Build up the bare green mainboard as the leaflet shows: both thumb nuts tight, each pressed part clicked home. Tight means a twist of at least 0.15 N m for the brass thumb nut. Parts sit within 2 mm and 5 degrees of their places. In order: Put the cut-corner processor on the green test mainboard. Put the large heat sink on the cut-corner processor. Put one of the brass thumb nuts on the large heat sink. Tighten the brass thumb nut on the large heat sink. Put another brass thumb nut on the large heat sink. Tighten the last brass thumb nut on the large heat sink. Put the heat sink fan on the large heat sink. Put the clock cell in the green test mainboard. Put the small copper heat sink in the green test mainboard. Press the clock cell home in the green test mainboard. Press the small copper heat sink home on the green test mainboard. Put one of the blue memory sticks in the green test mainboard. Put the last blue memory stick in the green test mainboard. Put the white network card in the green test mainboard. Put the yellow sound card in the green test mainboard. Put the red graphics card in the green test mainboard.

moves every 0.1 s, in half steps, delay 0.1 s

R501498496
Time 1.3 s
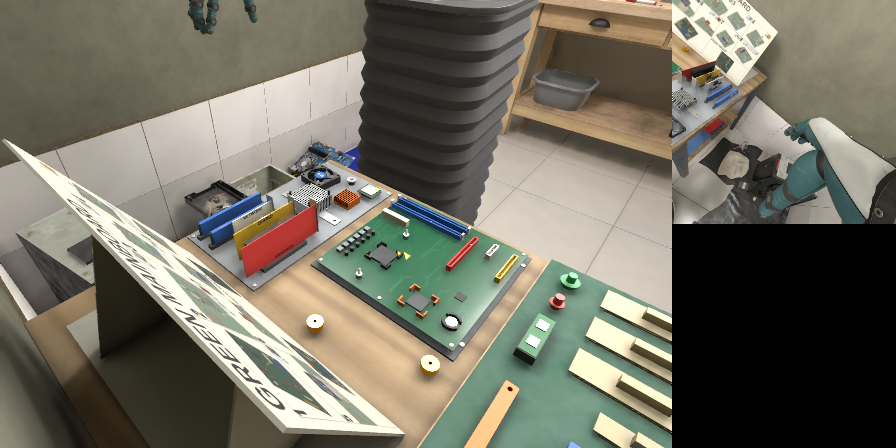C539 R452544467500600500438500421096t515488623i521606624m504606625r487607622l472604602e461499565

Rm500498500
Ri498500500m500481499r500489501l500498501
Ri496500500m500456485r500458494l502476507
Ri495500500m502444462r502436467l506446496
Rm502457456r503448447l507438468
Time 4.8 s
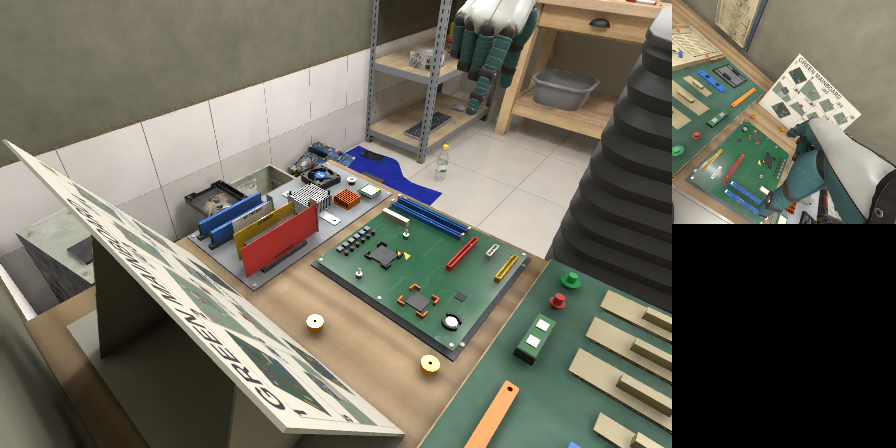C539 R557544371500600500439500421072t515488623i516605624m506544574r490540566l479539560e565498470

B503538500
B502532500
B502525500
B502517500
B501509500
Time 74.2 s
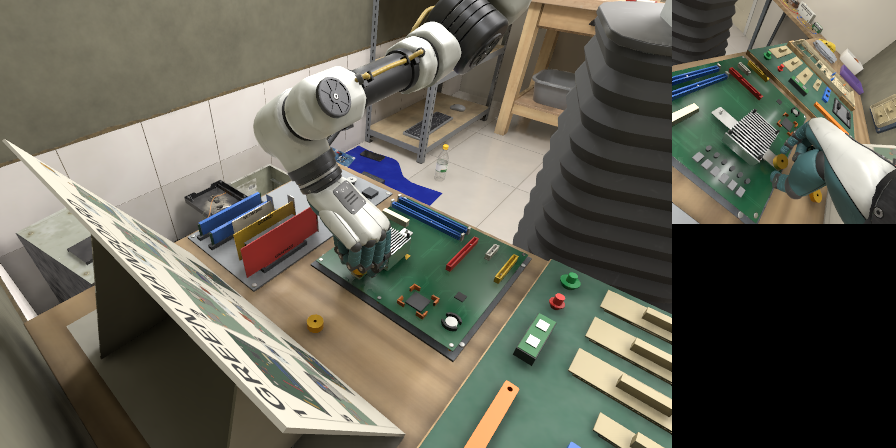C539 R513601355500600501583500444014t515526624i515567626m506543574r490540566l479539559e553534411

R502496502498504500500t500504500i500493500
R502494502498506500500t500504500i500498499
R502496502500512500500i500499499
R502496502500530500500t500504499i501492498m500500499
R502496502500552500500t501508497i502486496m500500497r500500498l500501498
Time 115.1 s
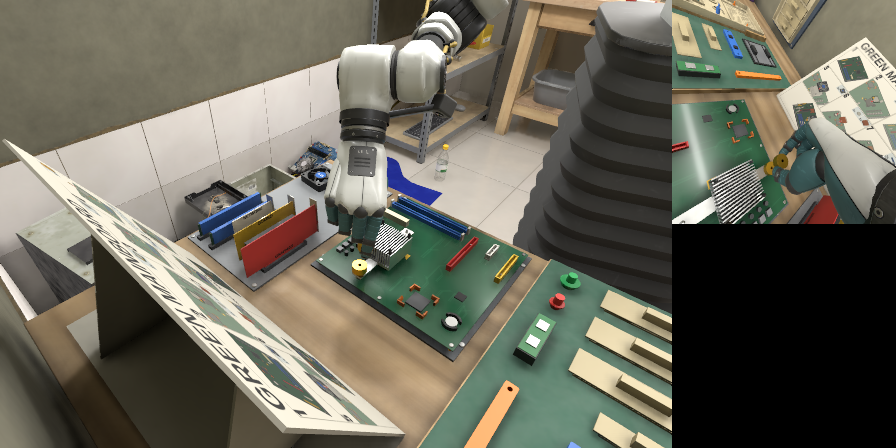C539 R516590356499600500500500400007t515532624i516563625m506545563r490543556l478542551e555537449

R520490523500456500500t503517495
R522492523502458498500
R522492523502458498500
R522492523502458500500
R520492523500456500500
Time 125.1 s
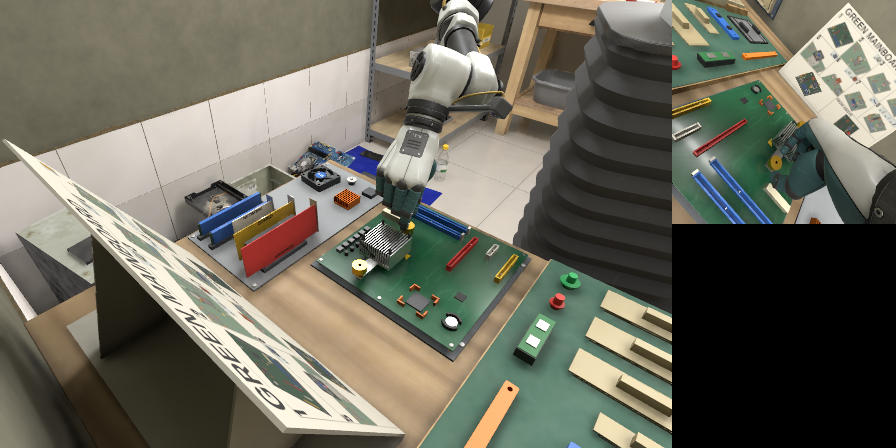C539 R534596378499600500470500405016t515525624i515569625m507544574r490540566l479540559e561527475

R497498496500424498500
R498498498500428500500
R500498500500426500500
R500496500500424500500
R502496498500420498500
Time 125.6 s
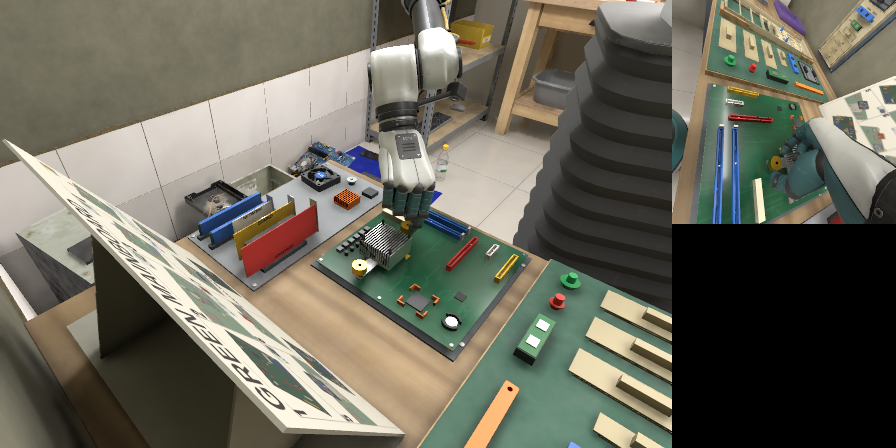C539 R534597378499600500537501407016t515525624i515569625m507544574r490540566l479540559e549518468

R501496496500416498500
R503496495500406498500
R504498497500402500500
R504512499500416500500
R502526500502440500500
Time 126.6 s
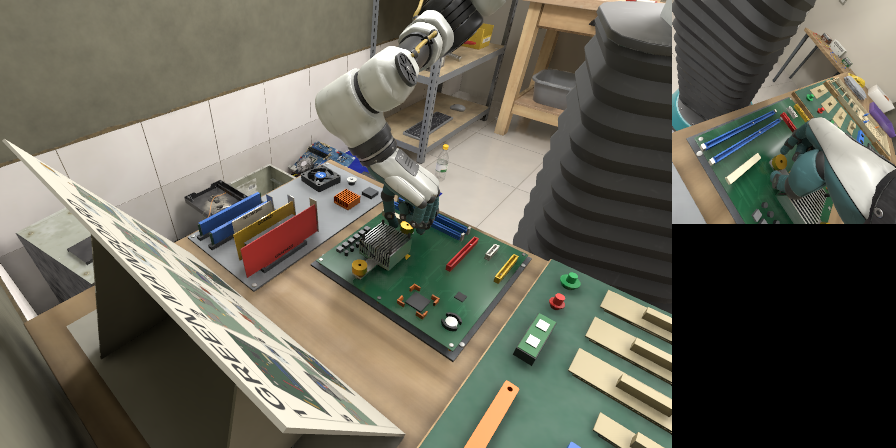C539 R534600377500600500595500468016t515525624i515569625m507544574r490540566l479540559e555537445

Rt500504500i500496500
hold
R502496500500502502500i500496500
R502496500500504502500t500503500i500496500
R502496502500508500500t500503500i500496500
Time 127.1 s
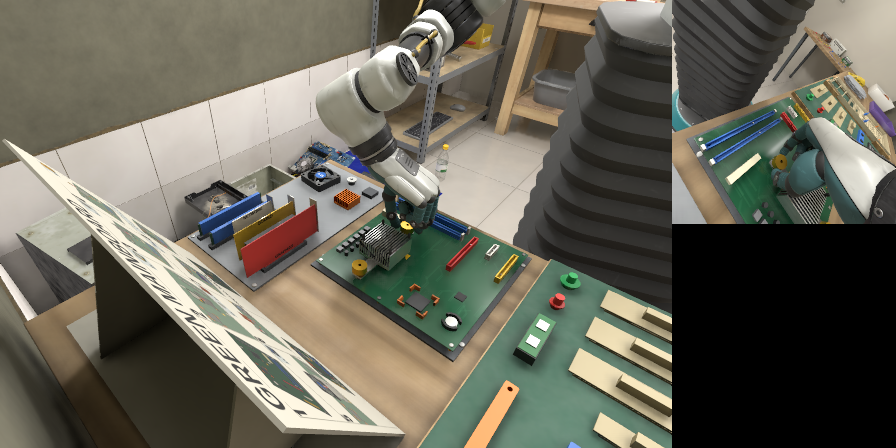C539 R534600377499600500594500467011t515529624i515565625m507544574r490540566l479540559e555537446

R502498500500512500500t500504500i500501500
R502498500500530500500t500502499i500497499
R502498500500550500500t501507498i502491497m500500498r500501498l500500499
R502498502500578500500t501512497i502486496m500500497r500500497l500500497
R502498502500596500500t501512497i502486496m500500497
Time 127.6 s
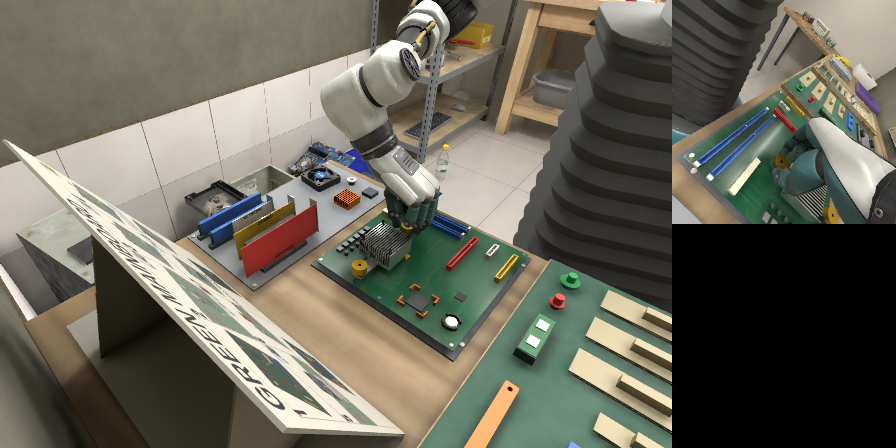C539 R534600377500600500580501440007t514531624i516563625m507544572r490540564l479540558e553532455

R502496502500598500500m500500497r500500497
R502496500500590500500t503511497m500500497r500500497l501501498
R500498500500584500500i502486496m500500497l501501498
R502498500500582502500m500500497r500500497l501501498
R502498500498580502500m500500497l500500498
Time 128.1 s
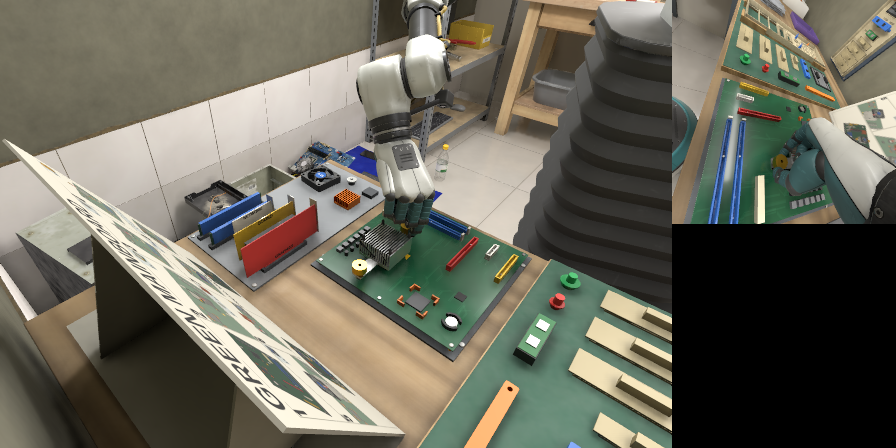C539 R534600378500600501519501402007t514532624i515563625m507544568r490540560l479541554e554523470

R502496500498580502500
R502496500498582502500t503511497m500500497r500501498l500500498
R502498500500590502500
R502498500500598502500
R500498500502610500500m500501498r499501498l500501499
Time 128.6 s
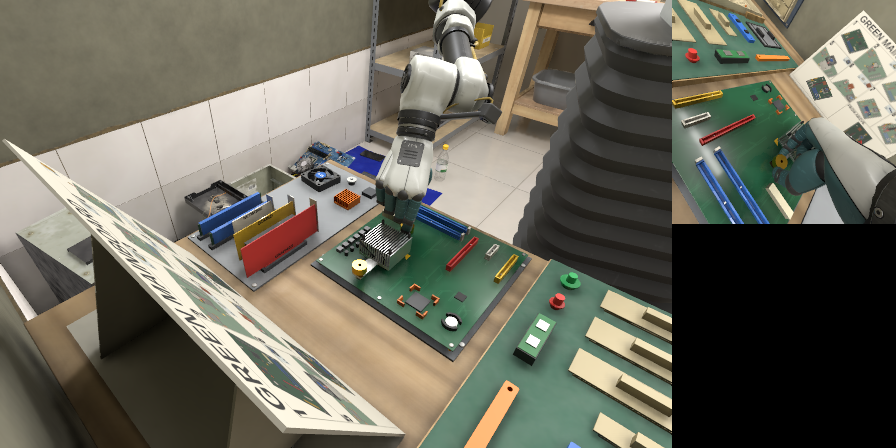C539 R534600377501600500445500417007t515532624i515563625m507544564r491541558l479541552e572538473

R500496500502620502500
R500498500502626502500
R502498500502628502500r500502499
R502498498502628500500
R502496498502628500500
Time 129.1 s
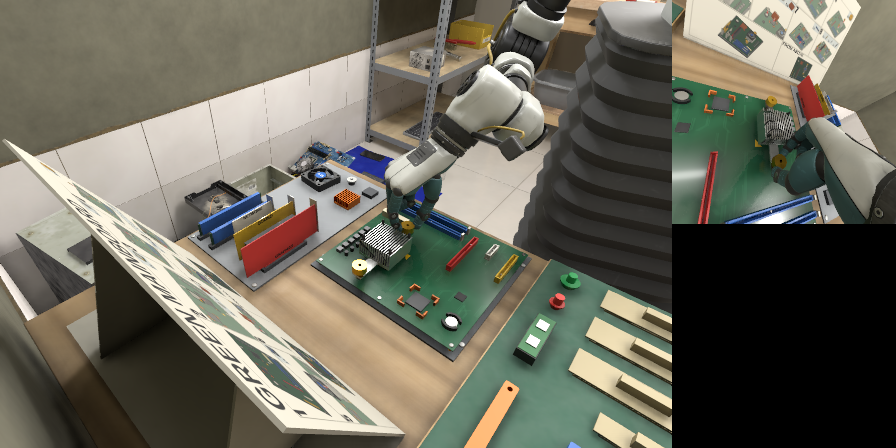C539 R534600378501600499400501504008t516531624i515562625m507545563r490543556l478542551e597557450

R502496498502626500500
R502496498502622502500
R502496500502590502500
R502496500502544502500
hold
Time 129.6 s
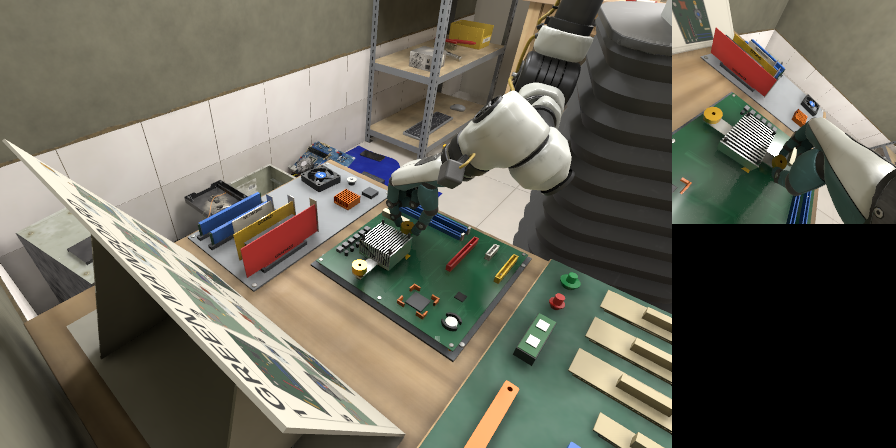C539 R534600377500600500426500567008t515531624i515562625m507545563r490543556l478542551e597560427

hold
Rt502510497i502490497
Rt501504499i501496499
Rt500499500i500501500
Rt500497500i500503500
Rt500496500i500505500
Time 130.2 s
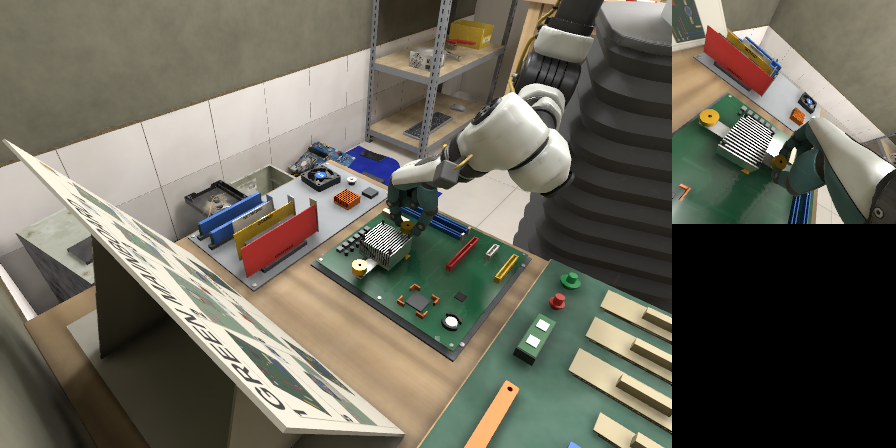C539 R534600377500600500426500567011t515528624i516565625m507545563r490543556l478542551e597560427

Rt500496500i500504500
Rm500499503r500499502l500499501
Ri499501500m500499507r500496503l500498504
R502496500m500498507r500499505l500499503
R502484500500488500500i500501500m499499507r500499503l501499506
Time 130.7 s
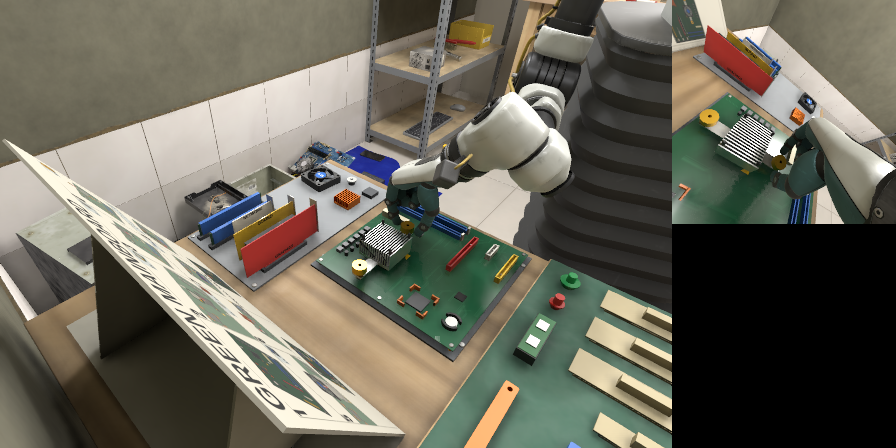C539 R534600378500600500426500567016t515525624i515568625m507543569r490540559l478540554e597560427

R502472500500470500500m499500505r500501505l501499504
R500472500500436500500r500499505l501499504
R502484500500404500500r500499505l500500502
R502494500500384500500m500500501r500500502
R502496500500378500500m500500501r500500501l500500501
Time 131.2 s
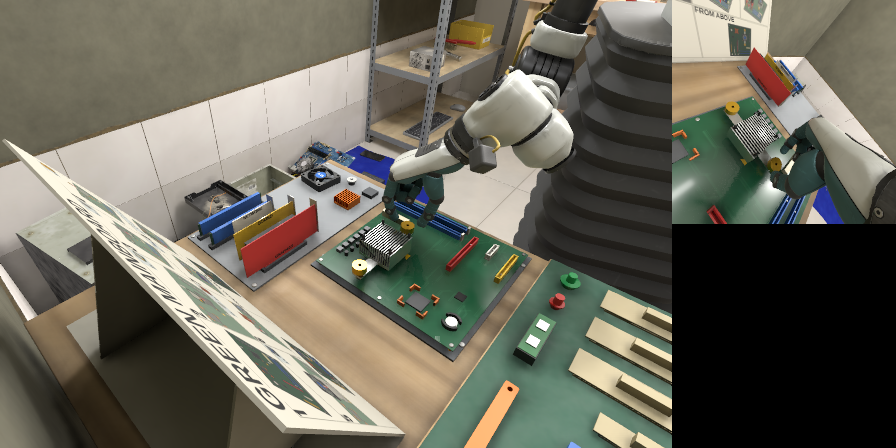C539 R534596377501600501402500518016t515525624i516569625m506543573r490540566l479539559e599559442

R502496500498374500500
R502498500498374500500
R502498498498374498500
R504498497500376498500
R504496497500384498500
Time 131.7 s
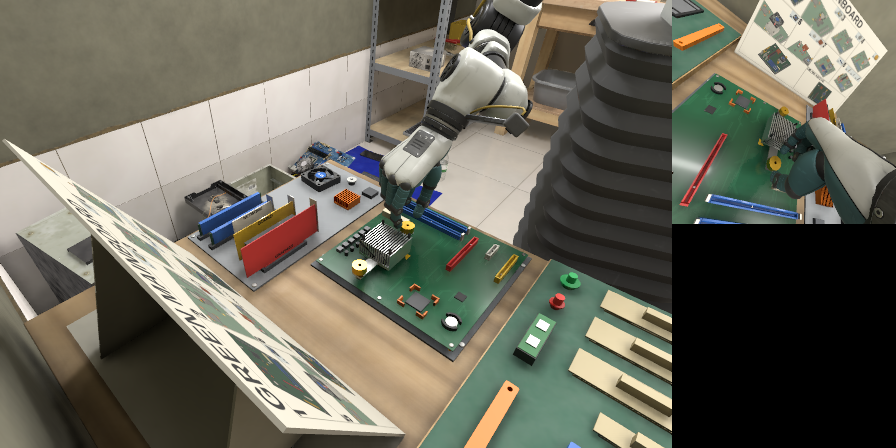C539 R534596378500600501441501419016t515525624i516569625m506543574r490540566l479539560e577542471

R504496497498394498500
R501496496498404498500
R499498496500414498500
R498498498500422500500
R498498498500426500500
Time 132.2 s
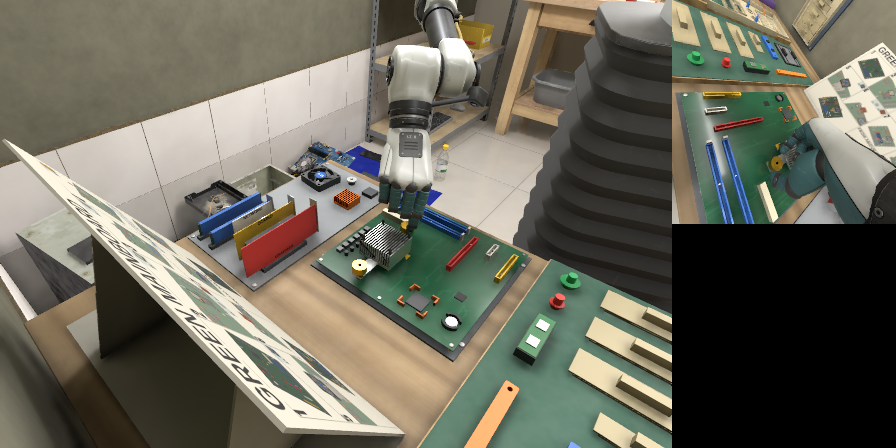C539 R534597378499600501510501401016t515525624i516569625m506543574r490540566l479539560e553520473

R500498498500426500500
R502496498500424498500
R502496498500420498500
R502496498500414498500
R504496497500404500500
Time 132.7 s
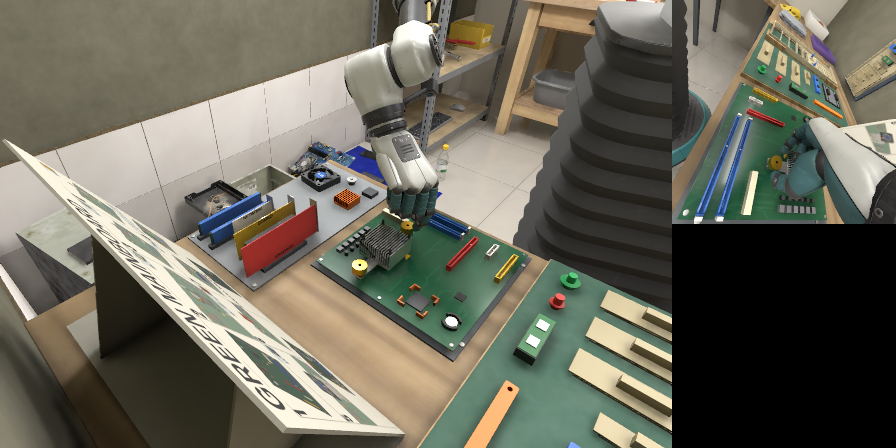C539 R534597378499600500562501422016t515525624i516569625m506543574r490540566l479539560e549523463

R504500497500402500500
R502516498500420500500
R502526500502446500500
R502522500502472500500
hold
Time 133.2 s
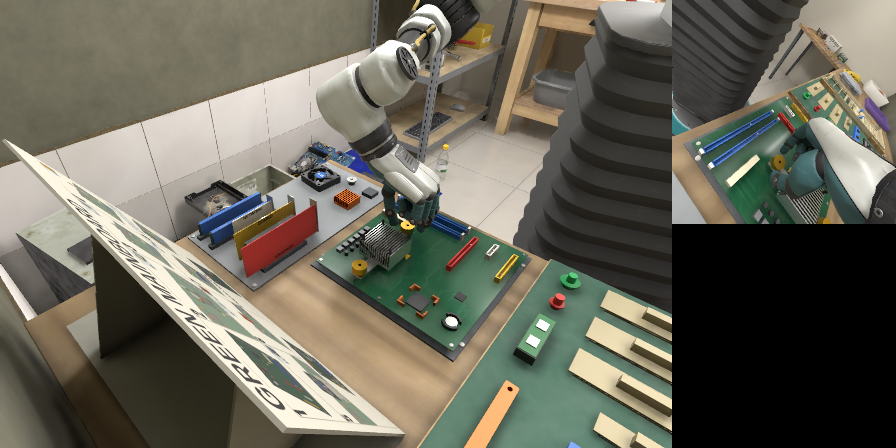C539 R534600377500600500595500468016t515525624i516569625m506543574r490540566l479539560e555537445

R502498502
R502496502
Rt500502500i500498500
Rt500505500i500495500
R502498500500502502500
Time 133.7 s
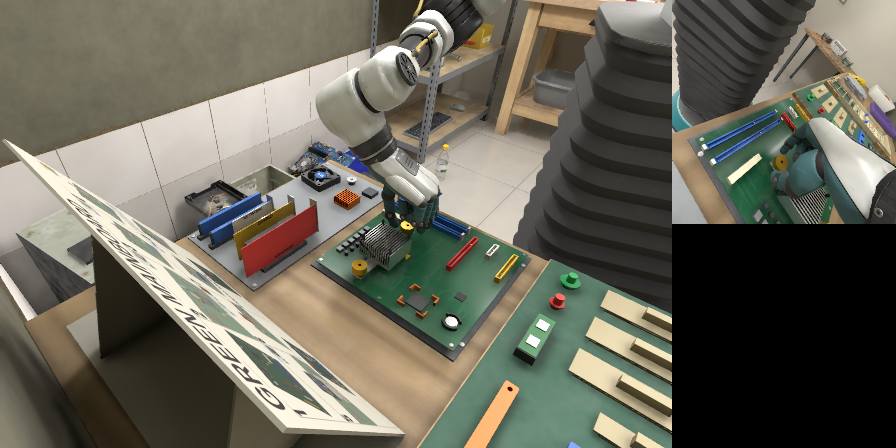C539 R534600377500600500595500468012t515528624i516567626m506543574r490540566l479539560e555537445

Rt500504500i500495500
R502496500500504502500t500501500i500495500
R502496500500506500500t500499500i500497500
R502498500500510500500t500504499i500495499l500500499
R502498500500524500500t501511497i501490497m500500497r500500497l500500497
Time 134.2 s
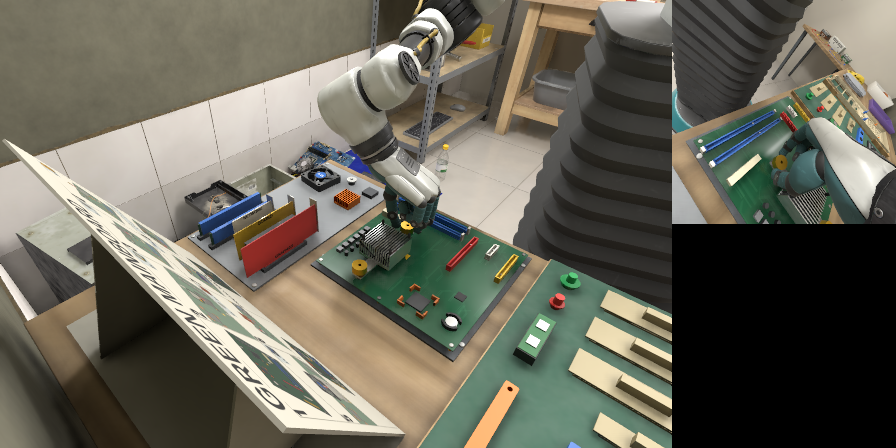C539 R534600377499600500593501463009t515529624i516563626m506543574r490540566l478539559e554537446

R502498500500544500500t501515496i502486495l501500497
R500496500500570500500m500500497r500500497
R500496500500592500500t501514496i502486495m500500497r500500497l501501497
R500498500500600500500t502514496m500500497
R502498500500594500500m500500497r500500497
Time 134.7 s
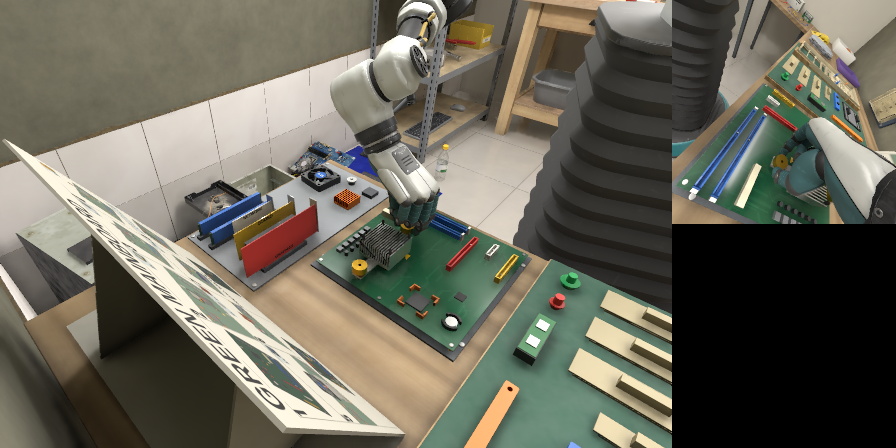C539 R534601378500600501553501415007t515531624i516563625m506543569r490540561l479540555e552527462

R500496500500584502500m500500497r500500497l500500498
R500496500500580502500
R502498498498580502500m500500497r500501497l500500498
R502496498498580500500
R502496500498580500500i502484495m500500497l500501498
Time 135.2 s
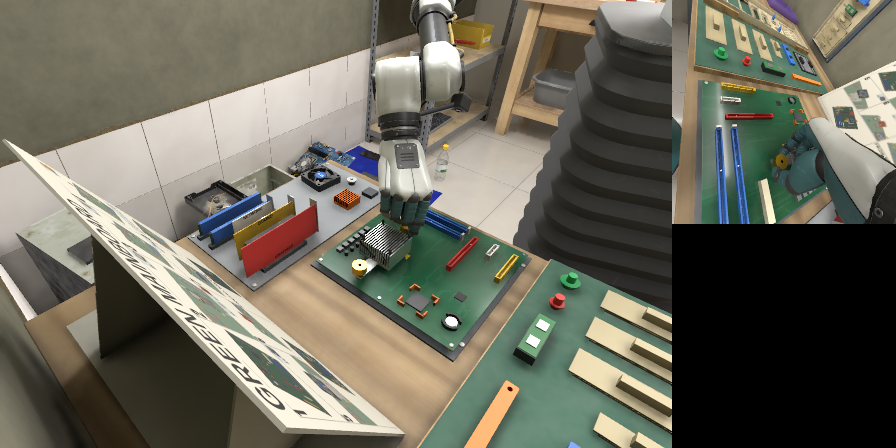C539 R534600378500600501498501400007t516531624i516563625m506544565r491541557l479540552e558526473

R502496500500588500500
R502498498500596502500i502485495m500501498r499501499l500501499
R500496498502606502500
R500496500502614502500
R500496500500622502500t500512496m500501500r500502499l500501500
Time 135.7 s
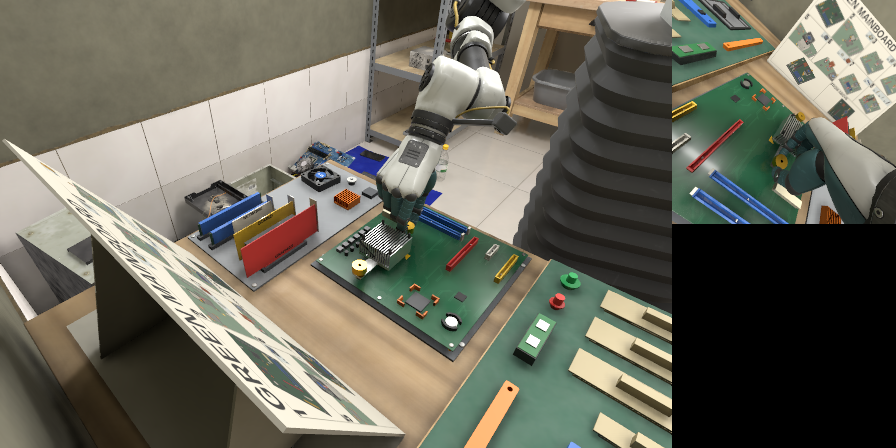C539 R534600378501600500427501432007t516532624i515563625m506544563r490542556l478541551e582546468

R500498500500626502500t499508498i502489497
R500496500502626502500t498506498i501490497
R500496500502626500500t499508498i502489497
R502496500502628500500t499505499i501492498r500500501
R502496500502626500500m500500501l501499501
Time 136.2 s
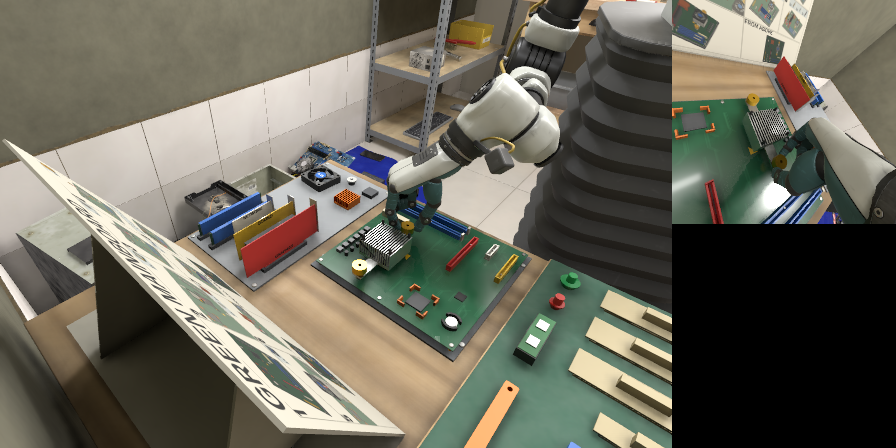C539 R534600377501600499407501538009t515530624i516563625m506545563r490543556l478542551e599560440

R502496500502602502500i501493498m500499502r500499502
R502496500502558502500
R502496502
Rl500500501
Rt501507498
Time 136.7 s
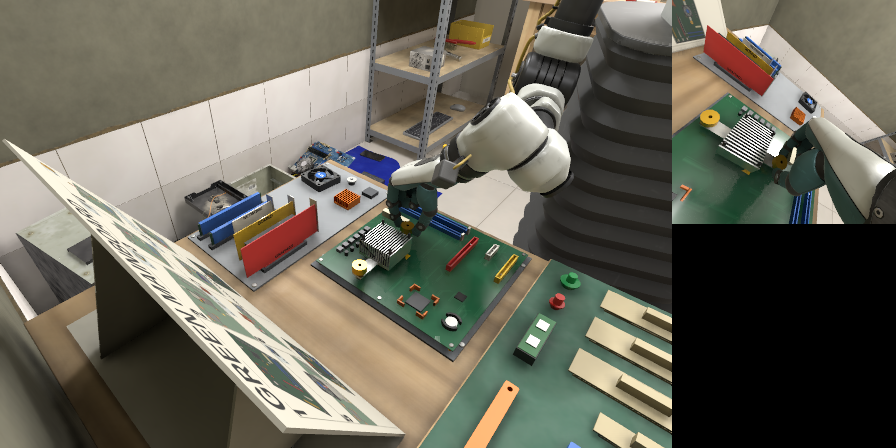C539 R534600377500600499426501568009t514530624i516563625m506544564r490542558l478541552e597560427

Rt500505499i500495499
Rt500502500i500498500
Rt500499500i500501500l500500499
Rt500497500i500503500
Rt500495500i500504500
hold
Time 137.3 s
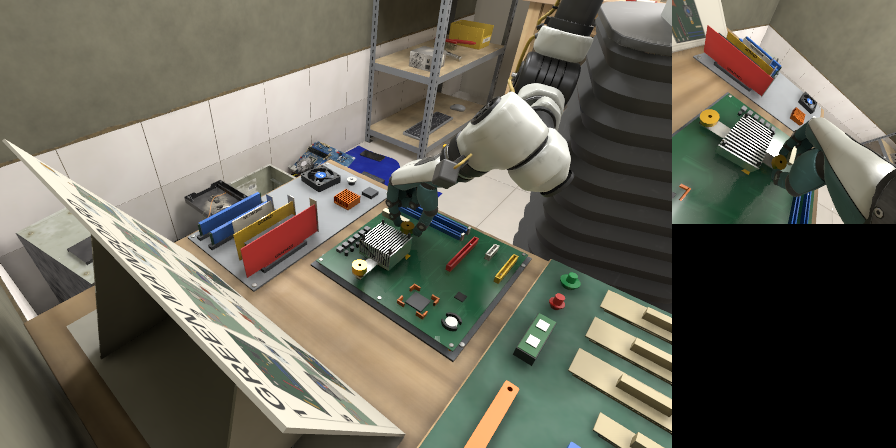C539 R534600378500600500426500568014t514526625i516567626m506544565r490542558l478541552e597560427

Rm500500502r500500502l501499502
Ri500501500m500500506l501498503
Rm500499507r500497504l501498506
Rt501500500m500498504r500498504
R502494500500498500500i499500500m500499503r500498504
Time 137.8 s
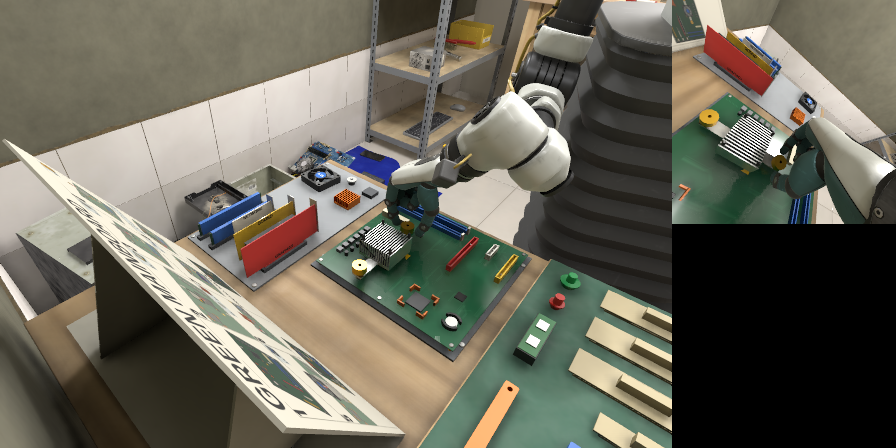C539 R534600378500600500426500567016t514524625i516568626m506543571r490540562l479539557e597560427

R502482500500486500500m500500502l500500502
R502470500500466500500r500500502
R502474500500430500500m500501502r500500502l500500501
R502486500500398500500
R502496500500380500500
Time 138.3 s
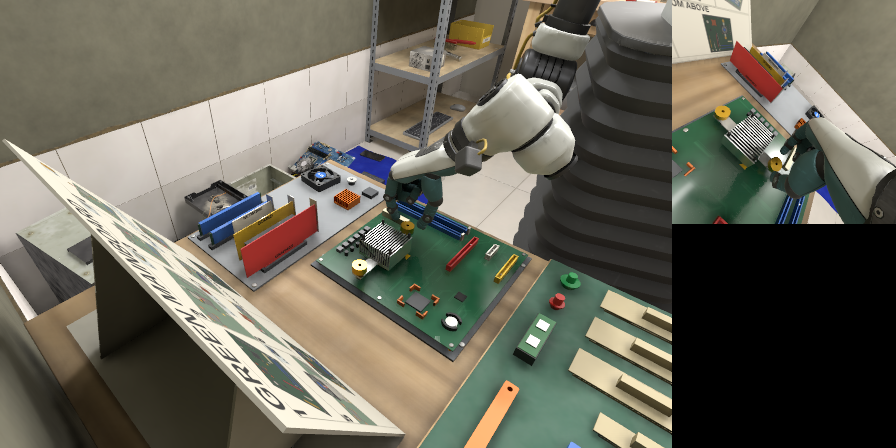C539 R534597377501600500406501534017t515524625i515569626m507543574r490540565l479539559e599560437

R502496500500374500500
R502496500500374500500
R502498498498372500500
R504498497498374498500
R504498497498374498500
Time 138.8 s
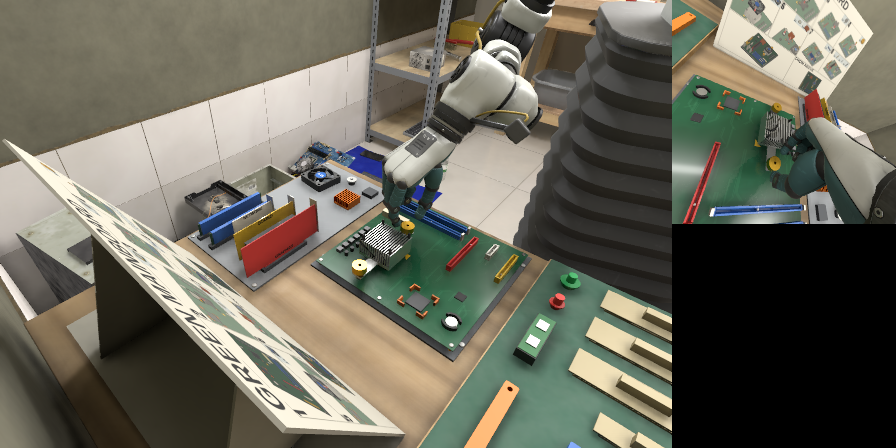C539 R534597378500600501429501430017t515524625i515569626m507543574r490540566l479539559e582546468

R504496497500386498500
R502496498498396498500
R501496496498408498500
R501498496500416498500
R500498498500424500500
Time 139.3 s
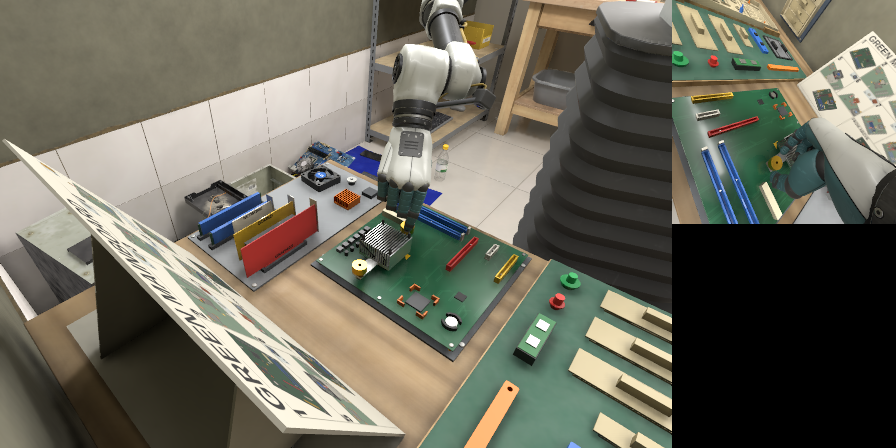C539 R534597378500600501500501400017t515524625i515569626m507543574r490540566l479539559e556522474

R500498498500426500500
R498498498500424500500
R502496498500422498500
R502494498500418498500
R504496497500410498500
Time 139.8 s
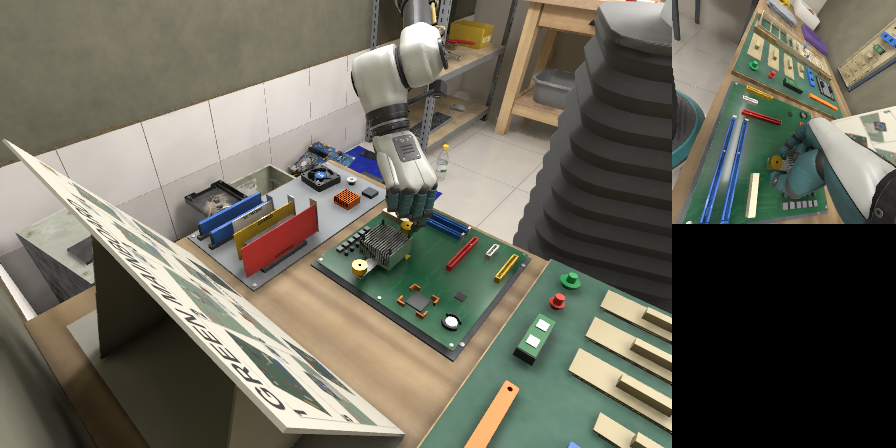C539 R534597378499600501554501416017t515524625i515569626m507543574r490540566l479539559e548521465

R504496497500400500500
R504506497500406500500
R502520498500426500500
R502526500502454500500
R502516500502478500500
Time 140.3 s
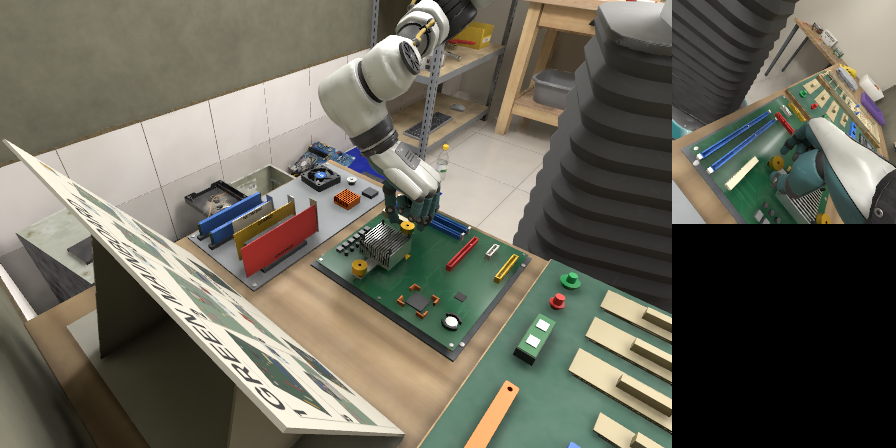C539 R534600377500600499594500465017t515524625i515569626m507543574r490540566l479539559e554536447

hold
hold
hold
Rt500506500i501493500
R502498500
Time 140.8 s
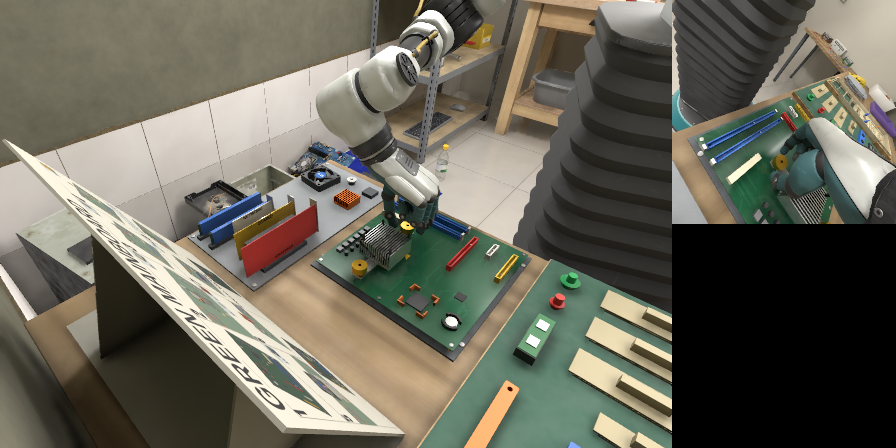C539 R534600377500600500595500468013t515527625i515566626m507543574r490540566l479539559e555537445

R502498500500502502500i501493500
R502498500500504500500t500505500i500498500
R502498502500508500500t500502499i500495498
R502498502502512500500t500507498i501490497m500500499r500501499l500500499
R502498500502530500500t501512496i502485495m500500497r500500497l501500497
